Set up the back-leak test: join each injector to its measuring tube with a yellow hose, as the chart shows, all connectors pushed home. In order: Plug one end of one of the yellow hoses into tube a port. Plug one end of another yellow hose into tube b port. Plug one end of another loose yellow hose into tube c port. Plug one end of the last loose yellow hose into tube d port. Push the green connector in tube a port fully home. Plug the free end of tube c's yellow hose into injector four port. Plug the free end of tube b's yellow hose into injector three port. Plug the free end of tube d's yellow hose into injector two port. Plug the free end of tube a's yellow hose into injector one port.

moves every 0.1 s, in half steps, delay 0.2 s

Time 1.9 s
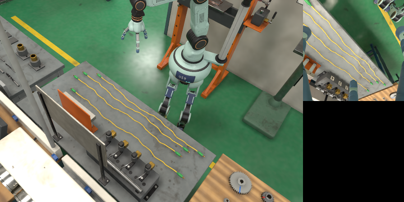C551 R498726543501600500595499468142t500418647i571541647m429541647e579656573

hold
B503500498
B511498493
B523496485
B535494478
B545493471
B551491467
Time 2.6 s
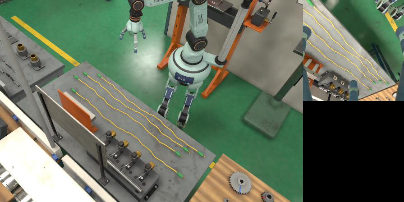C551 R490726539501600500593499463142t500418647i571541647m429541647e574656565

B557490462
B562489460
B564488458
B563488459
B561489460
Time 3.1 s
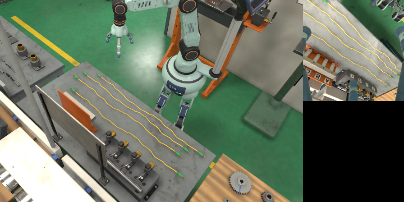C551 R470726527501600500587499451142t500418647i571541647m429541647e555656542

B557490463
B550491467
B543492472
B534494478
B523496485
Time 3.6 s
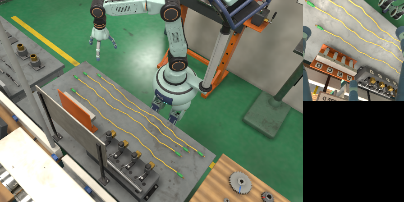C551 R446727519501600500579499439142t500418647i571541647m429541647e534656522

B511498492
hold
hold
hold
hold
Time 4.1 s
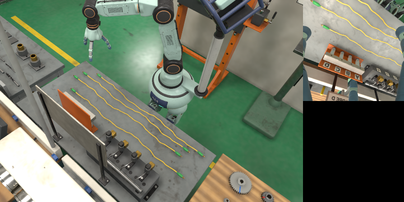C551 R443726519501600500578499437142t500418647i571541647m429541647e529656519

hold
hold
hold
R490516506500506500500t500507500i494497500m506497500
R477534511500514500500t500512500i490494500m510494500
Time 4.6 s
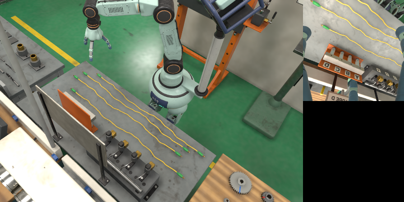C551 R443727519501600500577499437142t500418647i571541647m429541647e529656518

R461556518500526500500t500511500i490494500m510494500
R451572526500538500500t500509499i491495499m509495499
R447580527500546502500t500506500i491495500m509495500
R447578525500552502500t500505500i490495500m510495500
R449574526500554502500t500505500i490494500m510494500
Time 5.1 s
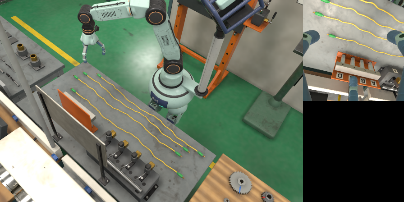C551 R431744525501600499553499415113t500434647i555532647m445532647e517661520

R451572526500554502500t500507500i490494500m510494500
R453570524500554502500t500508500i490494500m510494500
R453570522500556502500t500508500i490494500m510494500
R453570522500554502500t500508500i490494500m510494500
R453570524500554502500t500508500i490494500m510494500
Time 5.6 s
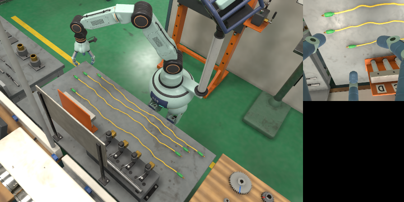C551 R419762531501600499508499400086t500444647i542524647m458524647e500671523

R451576526500554502500t500509500i489494500m511494500
R449582528500554500500t500511500i489494500m511494500
R447584527502548502500t500512500i490495500m510495500
R449582526502540502500t500512500i495497500m505497500
R457572520500526502500t500512500i497498500m503498500
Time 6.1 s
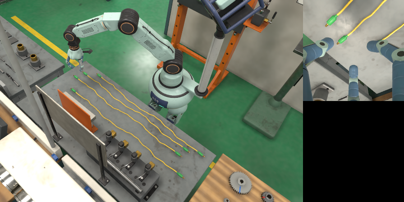C551 R405783538501600500460500408053t500459647i527516647m473516647e484686527

R467558514500510502500t500503499i496497498m505497498
R479538511t500511496i484490493m516490493
R490524506500500502500t500504499i496498499m504498499
R496512502t500512497i489494495m511494495
Rt500500502i509505503m491505503
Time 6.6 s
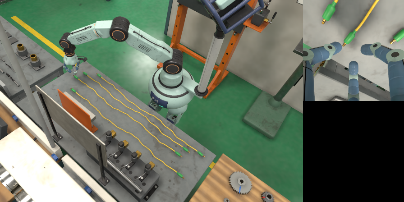C551 R397798542500600500449500414025t500473644i515508643m485508643e475698530

hold
hold
R504512500500502500500
R506526500i501501501
R508538498500502500500
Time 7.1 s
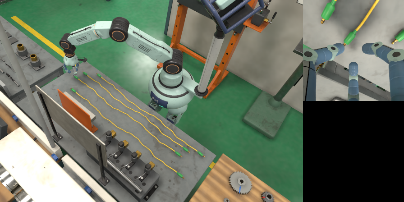C551 R398799542500600500449500414037t500473646i523513646m477513646e475698530

R508542498
R506540498
R502534498
R502524500
R500516500
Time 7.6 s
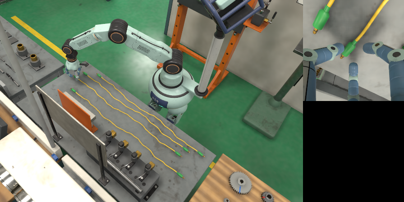C551 R399810541500600500448500415038t500473646i523513647m477513646e473702530

hold
hold
hold
R500502500
R498502502t500505500i495497500m504498501
Rt500512500i490494500m509495501
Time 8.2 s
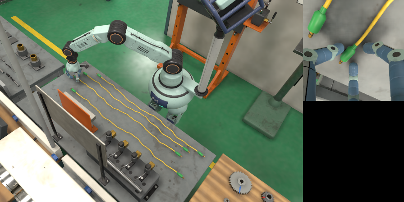C551 R399811541500600500448500415038t500473646i523513647m477513646e473703530

Ri489494500m510495500
Rt500512500i490494500m511494500
Rt500503499i495497498m506497498
Rt500510496i488493494m512492494
Rt500516492i481489489m518488489
